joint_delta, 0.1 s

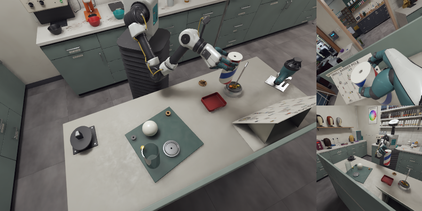R joints 34 26 119 2 -81 99, 579 -368 389, 88 32 -34, 34 -94 0, 53, tips 15 11 125, 24 79 125, 7 79 125, -10 43 56, -22 41 51. Torso joints 370. Base. Camera 470 -988 841, -22 52 -82, 94 34 -4

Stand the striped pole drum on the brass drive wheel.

R589452441611506391485t502519498i499492499m499491498r500500501l501499501 B500500500
